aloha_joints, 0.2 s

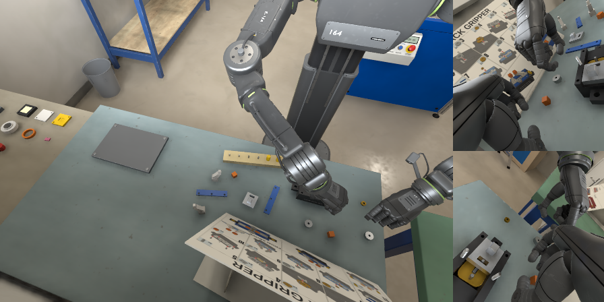R joints 70 18 -84 66 103 -56 -54, 560 15 73, 0 3 -100, 1 100 3, 12, tips 14 22 90, 14 57 92, 5 37 62, -8 34 55, -18 33 50. L joints 78 49 -104 96 75 -18 8, 564 132 80, 12 -18 -97, -68 70 -22, 13, tips 14 -21 91, 14 -58 91, 5 -37 63, -8 -34 55, -18 -33 50. Torso joints 787. Base. Camera 855 -162 677, -52 -17 -84, -30 95 -1
[1.367, 0.862, -1.816, 1.674, 1.312, -0.322, 0.137, 0.16, 0.014, -0.021, 0.091, 0.014, -0.058, 0.091, 0.005, -0.037, 0.063, -0.008, -0.034, 0.055, -0.018, -0.033, 0.050, 1.223, 0.321, -1.461, 1.144, 1.802, -0.970, -0.935, 0.15, 0.014, 0.022, 0.090, 0.014, 0.057, 0.092, 0.005, 0.037, 0.062, -0.008, 0.034, 0.055, -0.018, 0.033, 0.050, 0.787, 0.000, 0.000, 0.000]

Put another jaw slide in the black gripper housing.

[1.367, 0.862, -1.816, 1.673, 1.311, -0.323, 0.138, 0.16, 0.014, -0.021, 0.090, 0.014, -0.057, 0.091, 0.005, -0.037, 0.063, -0.008, -0.034, 0.055, -0.017, -0.032, 0.050, 1.209, 0.398, -1.425, 1.116, 1.824, -1.008, -1.010, 0.16, 0.014, 0.021, 0.090, 0.015, 0.056, 0.092, 0.005, 0.037, 0.062, -0.009, 0.033, 0.055, -0.018, 0.033, 0.050, 0.787, 0.000, 0.000, 0.000]
